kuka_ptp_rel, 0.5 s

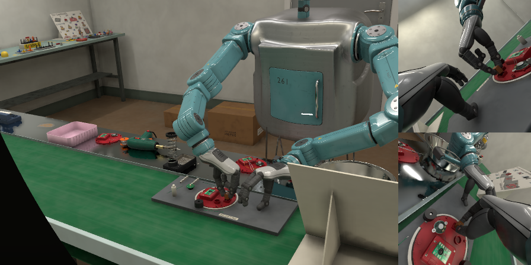R joints 77 1 -67 38 93 -70 -72, 584 18 44, 0 0 -100, -13 99 0, 1, tips 16 34 124, 17 56 126, 6 45 63. L joints 73 36 -106 102 -29 -60 111, 592 106 44, 60 -14 -79, -77 17 -62, 59, tips 16 -10 121, 24 -84 125, 7 -84 126. Torso joints 229. Base. Camera 1399 627 624, -71 -61 -36, -63 77 -6

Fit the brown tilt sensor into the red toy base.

R: PTP_REL {A1 -0.65, A2 -0.62, A3 0.49, A4 -1.94, A5 0.27, A6 0.30, A7 -2.45}
R: GRIP(0.0)
L: GRIP(72.5)
L: SET_thumb({thumb_x 0.4, thumb_y 0.9, thumb_z 0.0})
